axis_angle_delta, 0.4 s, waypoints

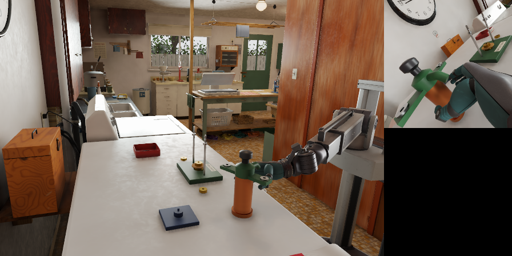R 725 402 1033, 73 63 -26, 65 -76 -1, 68, tips 16 5 122, 21 88 123, 4 89 123, -12 90 119, -28 89 104. Base. Camera 1054 1158 1414, -18 -95 -25, -98 18 2

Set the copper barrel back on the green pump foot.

position: 2.5 2.0 0.0; gripper: 6.4; thumb: -0.1 0.3 0.0; index: 0.0 -0.1 0.0; middle: 0.0 -0.2 0.0; ring: 0.0 -0.3 0.0; little: 0.0 -0.1 0.1
base: 0.0 0.0 0.0
